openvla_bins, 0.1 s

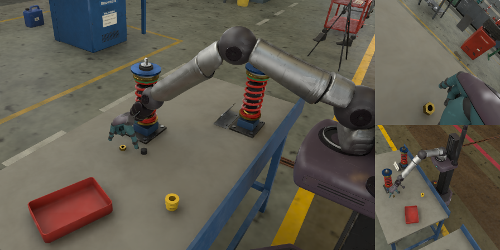R -240 62 1203, -7 83 55, -93 -26 27, 69, tips 16 -12 123, 15 101 125, 7 43 74, -10 40 66, -21 39 60. Base. Camera 1502, 7 -83 -55

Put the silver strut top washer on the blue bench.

128 125 126 128 128 128 184 128 128 128 128 128 128 128 128 128 128 128 128 128 128 128 128 128 128
